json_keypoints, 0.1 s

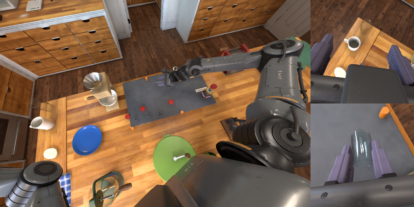R 509 -333 1035, 55 35 -76, 72 -65 22, 33. L 685 472 1423, 71 0 -70, 0 -100 0, 94. Base. Head -39 69. Camera 203 -35 1690, 28 -23 -93, -63 -77 0
{"right": {"points": [442.5, -374.4, 1126.0, 489.5, -315.6, 1029.0, 527.6, -350.1, 1040.8]}, "left": {"points": [600.3, 471.9, 1507.1, 685.5, 415.1, 1422.5, 685.3, 529.1, 1422.5]}, "base": [0.0, 0.0, 0.000], "head": [-0.686, 1.200]}

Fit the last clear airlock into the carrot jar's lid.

{"right": {"points": [456.6, -387.7, 1154.6, 492.9, -350.6, 1043.5, 532.5, -377.6, 1058.9]}, "left": {"points": [600.1, 472.0, 1507.4, 685.4, 415.2, 1422.8, 685.1, 529.2, 1422.9]}, "base": [0.1, 0.2, 0.000]}
